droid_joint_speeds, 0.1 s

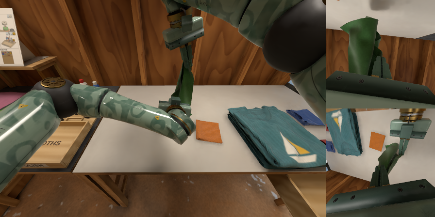R joints 128 -3 -100 40 159 -148 82, 597 -89 1170, 7 -31 -95, -27 91 -31, 2. L joints 104 4 -106 104 58 -115 140, 582 -38 1013, 95 1 -31, 3 99 12, 2. Torso joints 268. Base. Head 0 40. Camera 180 0 1312, 76 0 -65, 0 -100 0

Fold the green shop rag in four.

[0.02, 0.20, 0.08, 0.39, -0.16, 0.19, -0.24, 0.97, 0.26, 0.28, -0.02, 0.28, 0.09, 0.44, -0.67, 1.00, -0.003, 0.000, 0.000, 0.00, 0.00, 0.00]
